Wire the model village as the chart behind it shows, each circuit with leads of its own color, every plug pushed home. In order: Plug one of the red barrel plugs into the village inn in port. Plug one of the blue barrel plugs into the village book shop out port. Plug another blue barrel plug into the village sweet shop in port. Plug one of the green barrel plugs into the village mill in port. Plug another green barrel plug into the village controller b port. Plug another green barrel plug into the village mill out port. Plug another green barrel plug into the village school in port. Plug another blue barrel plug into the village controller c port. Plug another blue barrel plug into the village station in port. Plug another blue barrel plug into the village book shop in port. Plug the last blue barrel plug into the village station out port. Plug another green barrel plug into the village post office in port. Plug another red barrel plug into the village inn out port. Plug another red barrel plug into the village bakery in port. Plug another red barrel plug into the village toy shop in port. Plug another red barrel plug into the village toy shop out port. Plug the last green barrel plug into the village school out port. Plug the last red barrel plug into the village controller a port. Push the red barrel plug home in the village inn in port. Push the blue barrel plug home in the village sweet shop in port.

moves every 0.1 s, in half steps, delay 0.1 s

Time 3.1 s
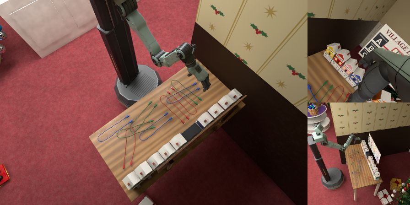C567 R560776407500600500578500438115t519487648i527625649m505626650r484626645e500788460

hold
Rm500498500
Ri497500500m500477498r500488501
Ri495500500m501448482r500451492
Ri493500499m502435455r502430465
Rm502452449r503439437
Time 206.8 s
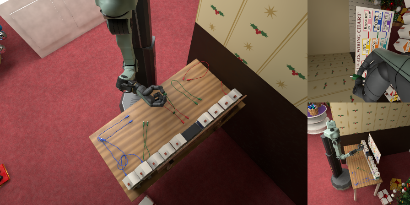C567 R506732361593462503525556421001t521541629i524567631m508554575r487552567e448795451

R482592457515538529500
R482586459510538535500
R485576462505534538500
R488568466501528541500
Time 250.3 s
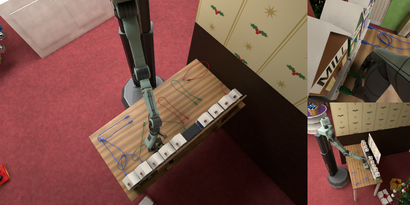C567 R492863317539591485422524442007t522538629i524575630m508552589r487548579e470778425

R500500500
hold
R500498500t500503500i500497500
R500498498t501504500i501495500
R499498496
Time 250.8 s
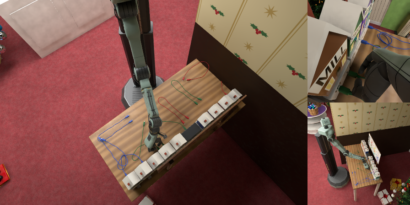C567 R492863317539591485422524442005t522539629i524574631m508552589r487548579e470778426

Rt500503500i500495500
Rt500502500i500495500
Rt500498500i501495500
Rt500500499i500498499
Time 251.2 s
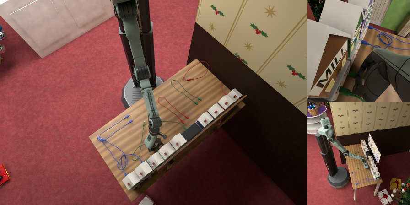C567 R491863316540591485422524442000t522542629i524569631m508552589r487548579e470778425

R504496499t501506496i501495496m500500497r500500497
R507496494t502512494i502492494m500500496r500500496
R508498492t502513494i502490494
R511498487t502514493i502488493m500500496r500500497
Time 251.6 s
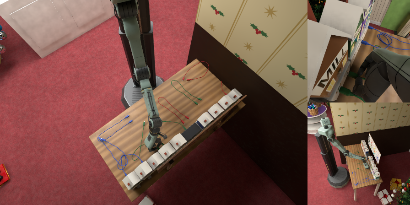C567 R492863316539591485422524443000t522542628i525568630m508552586r487548576e470778425

R515496484t503515492i503486492m500500496r500500497
R516496482t504516492i503485491m500500496r500500497
R520494481m500500496r500501497
R519496483m500500496r500501497
